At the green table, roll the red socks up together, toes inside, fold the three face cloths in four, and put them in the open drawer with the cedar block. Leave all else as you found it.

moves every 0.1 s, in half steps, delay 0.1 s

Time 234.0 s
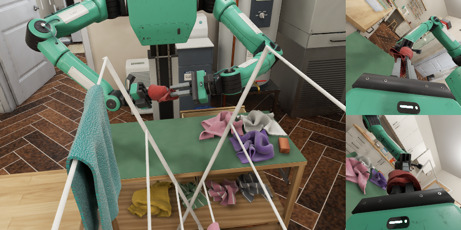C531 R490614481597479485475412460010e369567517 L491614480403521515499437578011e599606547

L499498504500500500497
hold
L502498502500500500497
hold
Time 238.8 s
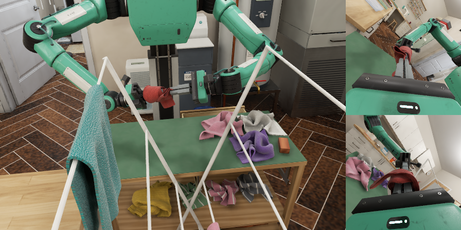C531 R484615481597479485475412460004e364569520 L491614480403521515499437578003e599606547

hold
hold
R500498502 L502498502500500500527
hold
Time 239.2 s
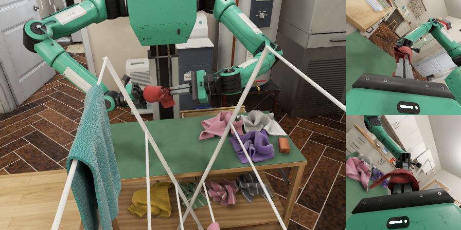C531 R485615481597479485475412459003e364569520 L491614480403521515499437577017e599606548

hold
L500498502
L502498502
R500498502508498500500 L516494499
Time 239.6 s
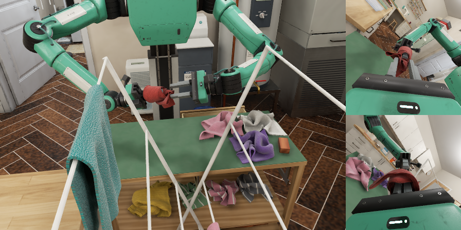C531 R484615481597479485475412460003e364569520 L491614480403521515499437577030e599606548

R500498502519496498500 L535490497
R502498502523496497500 L544488495
R502498502523496497500 L546488495
R502498502523494497500 L544488495
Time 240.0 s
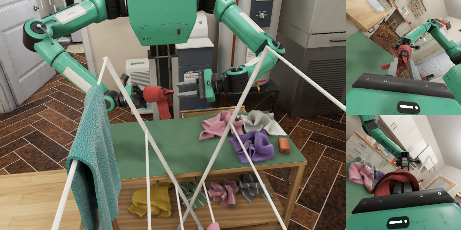C531 R484615481597480484474420446003e365568520 L499612479403521515499437577030e602604549

R500498502523494497500 L542490496
R500498502515496497500 L527494499e508490502
Le502492498
hold
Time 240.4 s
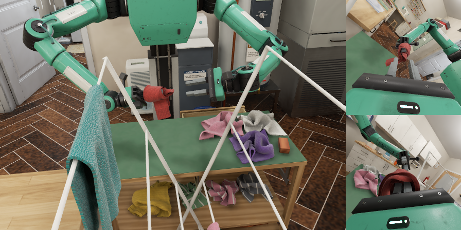C531 R485615481597479485475427436003e366567519 L506611478403521515499437578030e605602551

hold
L500498502
hold
hold
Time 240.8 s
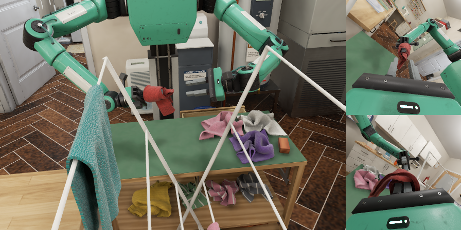C531 R485615481597479485475427436003e366567519 L505611478403521515499437577030e605602551

hold
hold
hold
hold
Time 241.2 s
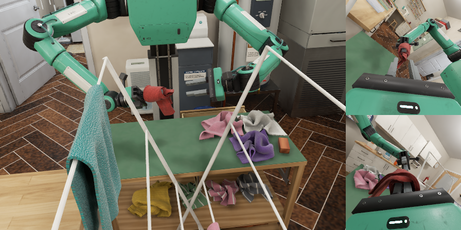C531 R485615481597479485475427436003e366567519 L505611478403521515499437577030e605602551

hold
hold
hold
hold
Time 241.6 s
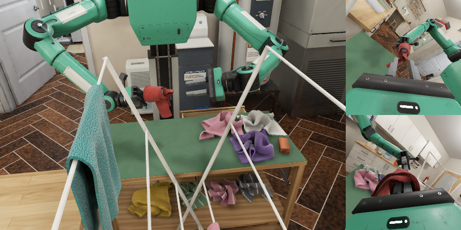C531 R485615481597479485475427436003e366567519 L505611478403521515499437577030e605602551

hold
hold
hold
hold
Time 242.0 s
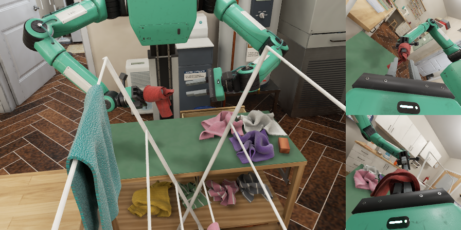C531 R485615481597479485475427436003e366567519 L505611478403521515499437577030e605602551

hold
hold
hold
hold
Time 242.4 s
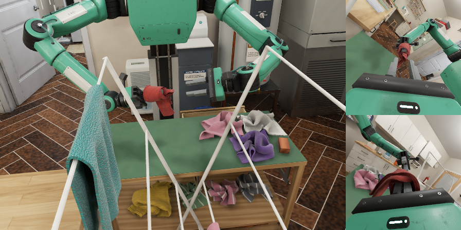C531 R485615481597479485475427436003e366567519 L505611478403521515499437577030e605602551

hold
hold
hold
hold
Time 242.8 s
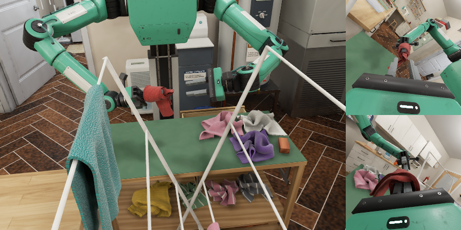C531 R485615481597479485475427436003e366567519 L505611478403521515499437577030e605602551

hold
hold
hold
hold
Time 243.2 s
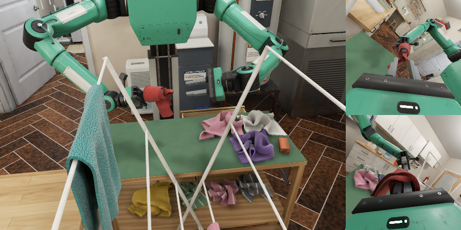C531 R485615481597479485475427436003e366567519 L505611478403521515499437577030e605602551

hold
hold
hold
hold
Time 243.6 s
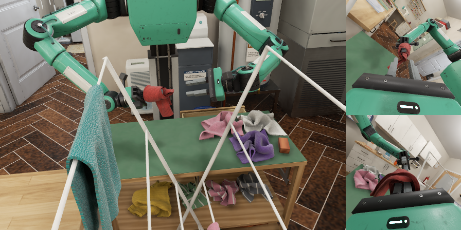C531 R485615481597479485475427436003e366567519 L505611478403521515499437577030e605602551

hold
hold
hold
R501498504 L501498504500500500503
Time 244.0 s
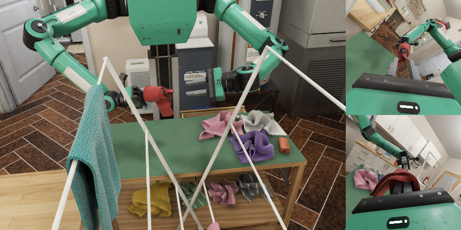C531 R485615481597479485475427436003e366567519 L505611478403521515499437577030e605602551

R501498515502500502500 L513496515511494496500
R503496525503498505500 L525496526522488490505
R504494529503498507500 L530494533527486487500
R506494530503498507500 L530494531529486488507
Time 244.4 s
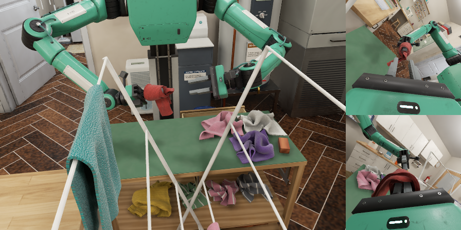C531 R485615485597483485477427435003e364565520 L510611482404524511489427568030e612599555

R504496529505496507500 L530496531529486488500
R503498527505496507500 L529496528527486487503
R503496527503498507500 L531496529527486487500
R504496529503498507500 L530496531529486488500
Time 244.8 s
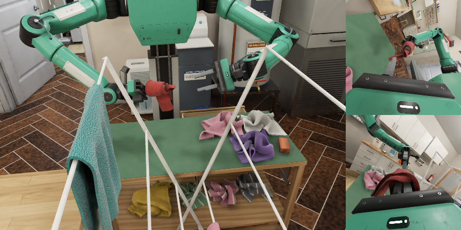C531 R486614491598488487482428433003e362563521 L517610488405532506475416548040e621593562

R504496529503496507500 L530496533529488488500
R504496529503496507500 L530496533527488487505
R502496529505498507500 L530496531527486487500
R502496529505498505500 L530496531529486488500
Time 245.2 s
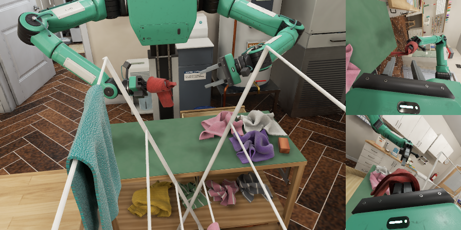C531 R487614497599494489487429430003e360561522 L523610495408539504463411526045e628586569

R502494529503496505500 L530494533529486488500
R505496527503496507500e493498505 L530496533529486486505
R505496527505498507500 L530496531527486487500
R504498529505498507500 L530498533527486487500
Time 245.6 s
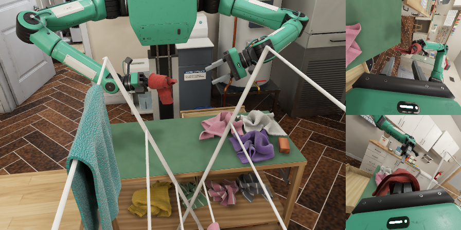C531 R488614503600498490492431428003e358561524 L530609501412547503453412502050e633579575

R513502535503496507500 L534504534525484489500
R524510540504496509500 L535514536523482488504
R530514541504496509500 L539518537521480488500
R530514541504498509500 L539516537521478488500
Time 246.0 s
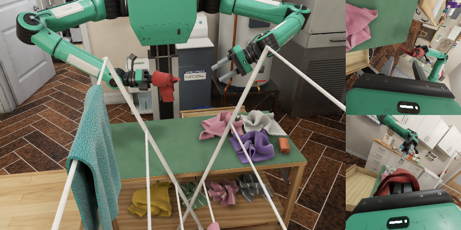C531 R492616511600505493498433426003e359563523 L538612508416554500447418479054e638574584

R528512541504498509500 L537516536521478488500
R528512541504496509500 L535516536521480488505
R528514541504496509500 L537516536521480488500
R529514539504498509500 L537516536521478488500
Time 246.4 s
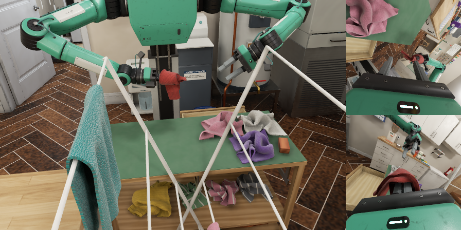C531 R499619519599512496504435424003e362569522 L547616516421562496445428458059e641569595

R528514541504498509500e520532494 L537516536521478488500
R526514542504498509500e523520488 L537516538521480488504
R526514542506498509500e535504479 L539516539521480488500
R528514541506496509500 L539516537521478488500
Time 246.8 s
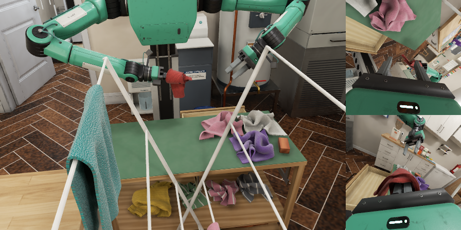C531 R505622528598518498510439421003e367573519 L556620524428569494448441438063e643564605

R529512539504496511500 L539516537521478488500
R526514540504498511500 L537518538521480488505
R526514540504498509500 L537516538521480488500
R526514540504498509500 L537516538521478486500
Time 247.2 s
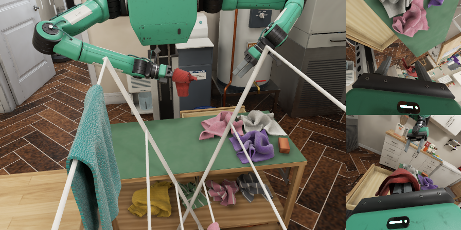C531 R512625536597525501516442420003e380568512 L565624532435576495455456422068e644560614

R524512540504496509500e574470470 L539516539521478486500
R527516538506496511500e577472473 L539516539521478488503
R540528533508500512500e585488475 L537524540518478490500
R552542527509502514500e601500478 L537534540515476487500
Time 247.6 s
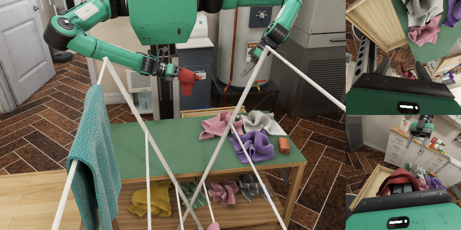C531 R520630544594533504521448417003e397563505 L573628540443582496467473410071e644556622

R557548522509502514500e606502483 L539536541513474486500
R557548520509502514500 L539536541513474486500
R557546522509504514500 L539536541515474487500
R557548522509504516500 L539536541515474487503
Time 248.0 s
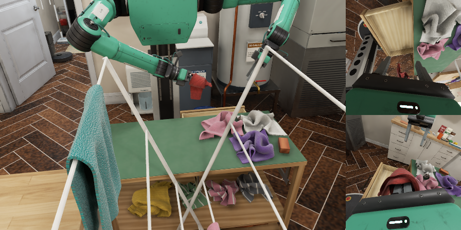C531 R533641549591542505525456413003e419565503 L582637549453588495483486402071e643552630

R557548522509502516500e597504506 L539536541513474488500
R556548524509502514500e596506512 L538536543513474488500
R556548524509504514500e593508515 L538536543515474487500e498490522
R555546520509504514500 L535536540513476486500e496498511
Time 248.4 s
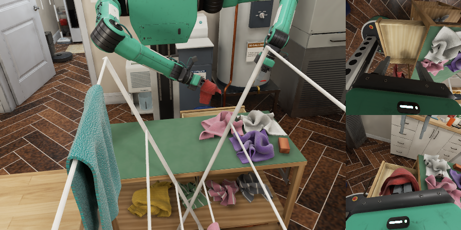C531 R546652554586551506527466410003e440567505 L591645558462592496502497400074e642548635

R549552510510504512500e553538519 L522536523508486491500e500504500
R543560501511506508500e527562518 L506536509
R538562496511508506500e516572520 L496536499
R538560496509508506500e516576524 L496538501
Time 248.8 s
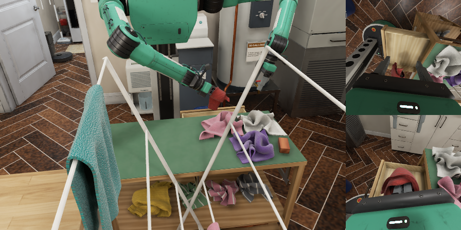C531 R557664554582557507525475406003e448578509 L594653561465594497508500400074e642550634

R539562498509508506500e519570526 L498538502
R541562498511508506500e523566529 L500538502
R539562498511508506500e526558532 L500538502
R535558497509506506500e528550532 L498534502
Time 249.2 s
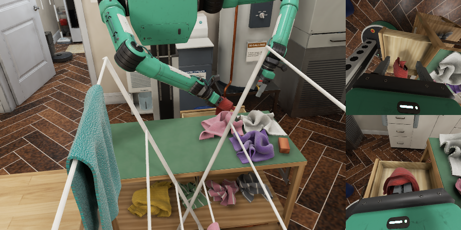C531 R566678554580560507521484404003e453593516 L594662561465594497508500400074e643553629

R521534498505504505500e520530522 L496520501
R504508501e509508508
Re504500501
R498498502
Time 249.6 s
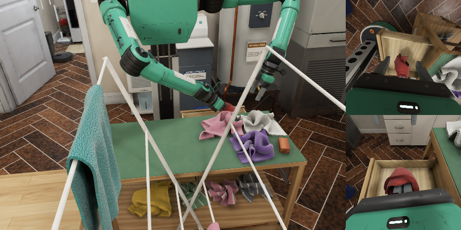C531 R569683553578562507519486403003e455597518 L594665561465594497508500400074e644554627

L500498502500498500500
L500498502
R498498502
hold
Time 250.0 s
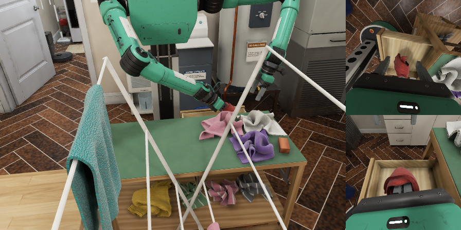C531 R569683553578562507519486403003e455597518 L594665561465594497509500400074e643554628

hold
hold
hold
hold
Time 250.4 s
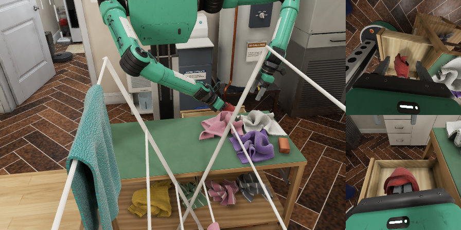C531 R569683553578562507519486403003e455597518 L594665561465594497509500400074e643554628

hold
L498496502
R498496502e505498495 Le499508504
Re506500491 Le498514510
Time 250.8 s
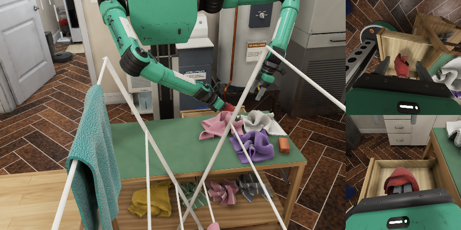C531 R569683553578562507519486403003e455597518 L594665561465594497509500400074e643555628

Re506502491 Le497518514
Re506500489 Le497520516
Re506502489 L498496502e496522518
Re506502489 Le496526520
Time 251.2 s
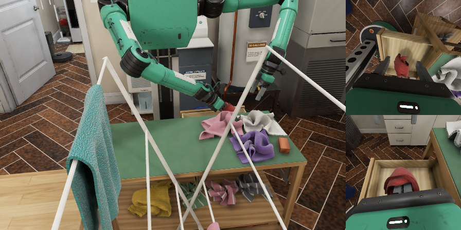C531 R569683553578562507519486403003e456597516 L594665561465594497509500400074e643559632

Re506502489 Le496526520
R498498500e506502489 Le496528520
Re506502491 Le496528518
Re506502493 L498498502e497528516
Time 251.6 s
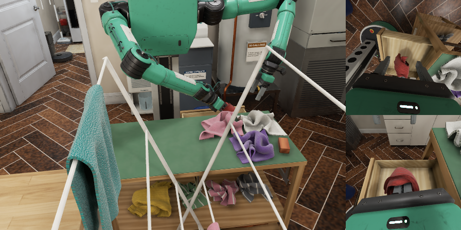C531 R569683553578562507519486403003e456598513 L594665561466594497509500400074e642565636

Re505504495 Le498524512
R498500502e505504497 Le498520510
Re505502497 L498500502e499514506
Le500510502
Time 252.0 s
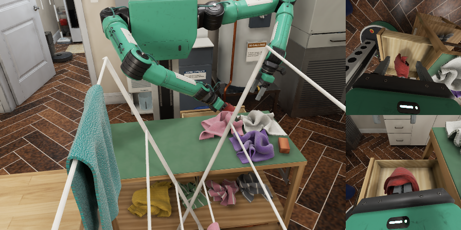C531 R569683553578562507519486403003e457598512 L594665560465594497509500400074e641569639

hold
R500498502
hold
hold
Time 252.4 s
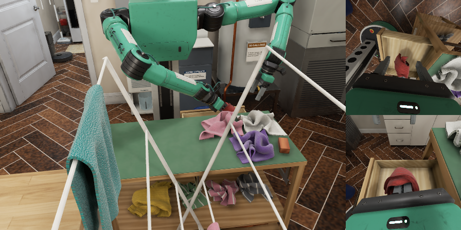C531 R569683553578562507520486403003e457598512 L594665561465594497509500400074e641569639

hold
hold
R516510503502502500500e509520508
R534522505504504499500e517542518
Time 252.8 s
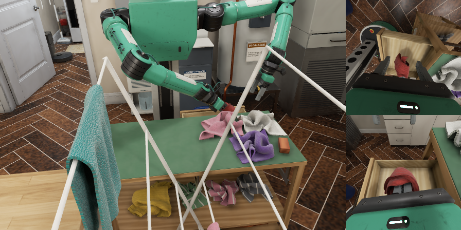C531 R570684553578562507519487403003e457600513 L594665561465594497509500400074e641569639

R540526504e522546523
R536524503502502500500e520542522
R523520509502500500500e513534517
R507516516502498500500e504526511
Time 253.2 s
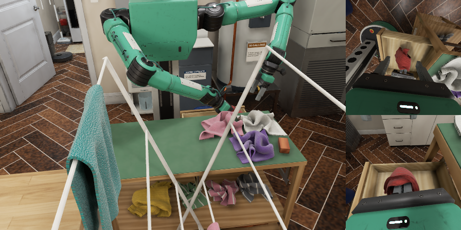C531 R578689554578562507518489402003e461609517 L594665561465594497509500400074e641569639

R500514518500496500500e500520508
R498514520500496500500e504524511
R500516518502494500500e506516509
R500520518504494503500e510512510
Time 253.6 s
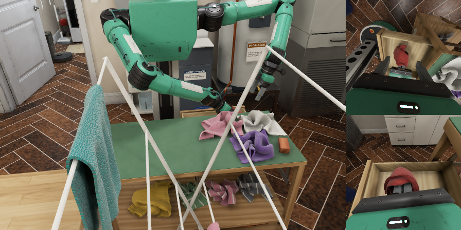C531 R579693558578562510521490403003e461614519 L594665561465594497509500400074e641569639

R498520518504494503500
R499518516504494503500
R498510510
R499502506
